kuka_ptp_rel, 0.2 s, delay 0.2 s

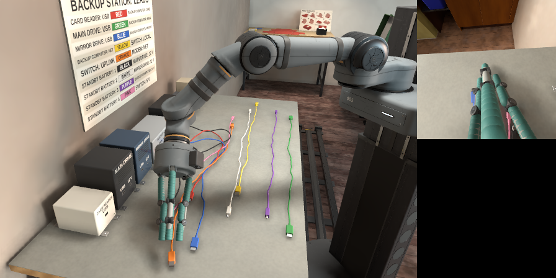R joints -8 20 81 55 -99 -63 45, 774 121 63, 31 67 -67, 93 -5 37, 28. Torso joints 834. Base. Camera 900 618 552, -35 -82 -45, -92 39 1

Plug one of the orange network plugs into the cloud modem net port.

PTP_REL {A1 0.66, A2 -0.95, A3 2.39, A4 -2.03, A5 0.29, A6 0.43, A7 -0.49}
